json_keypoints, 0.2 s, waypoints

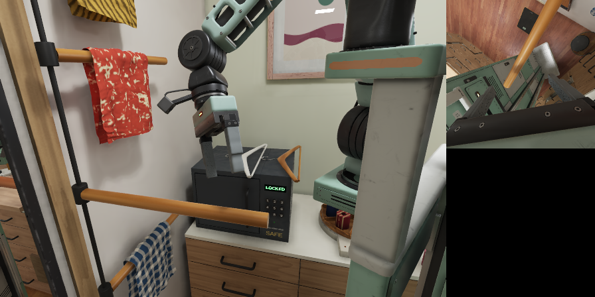R 380 171 219, -40 16 -90, 88 -22 -43, 110. Camera 66 432 388, 73 -61 -30, -65 -76 -4
{"arm": {"points": [428.1, 151.1, 327.3, 323.4, 185.2, 246.6, 437.5, 156.6, 191.3]}}

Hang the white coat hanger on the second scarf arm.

{"arm": {"points": [447.4, 106.6, 330.7, 373.3, 151.2, 236.1, 451.4, 120.8, 203.4]}}
